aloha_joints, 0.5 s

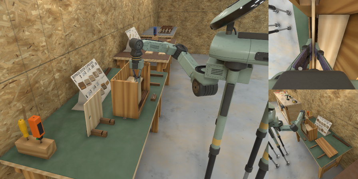R joints 53 107 -69 108 114 -104 -41, 650 33 230, -1 0 -100, 98 21 -1, 5. Torso joints 602. Base. Camera 125 1040 731, 43 -79 -45, -88 -47 -2
[0.931, 1.865, -1.202, 1.892, 1.982, -1.814, -0.713, 0.05, 0.602, 0.000, 0.000, 0.000]

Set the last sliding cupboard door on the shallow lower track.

[0.931, 1.866, -1.200, 1.891, 1.983, -1.816, -0.713, 0.16, 0.602, 0.000, 0.000, 0.000]
